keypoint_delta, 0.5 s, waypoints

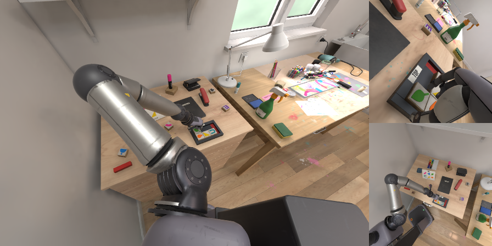R 60 557 399, 0 100 1, 96 0 29, 32, tips 13 8 104, 13 69 106, 6 37 60, -8 34 54. Base. Head -83 52. Camera 1409, 0 79 62, 100 0 0

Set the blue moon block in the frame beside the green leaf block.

R374474460496501534505501464t500496500i500505499m500500501r500499502 B500500500
